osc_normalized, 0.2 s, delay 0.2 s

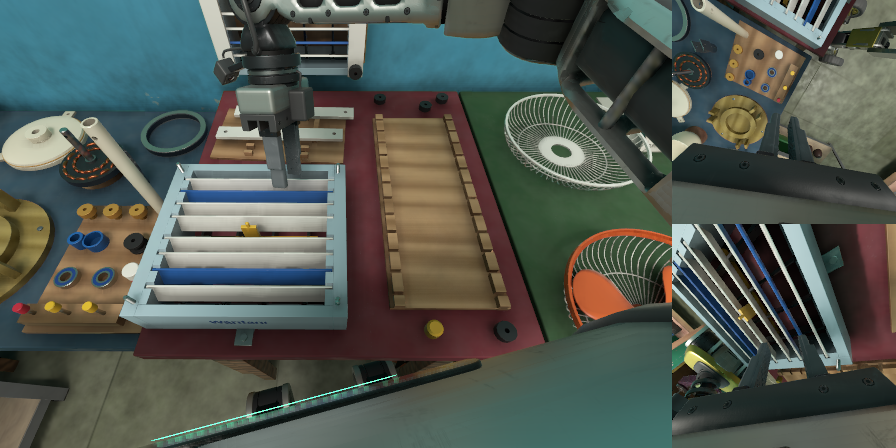R 417 -15 110, -43 6 -90, 78 -48 -40, 40. L 340 349 277, 0 0 -100, -100 0 0, 13. Base. Head -13 57. Camera 108 -16 439, 52 -12 -84, -23 -97 0

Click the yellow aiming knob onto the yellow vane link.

[-0.190, -0.128, -0.001, -0.113, 0.039, -0.202, 0.28, 0.000, 0.000, 0.000, 0.000, 0.000, 0.000, 0.77, 0.000, 0.000, 0.000, 0.000, 0.000]
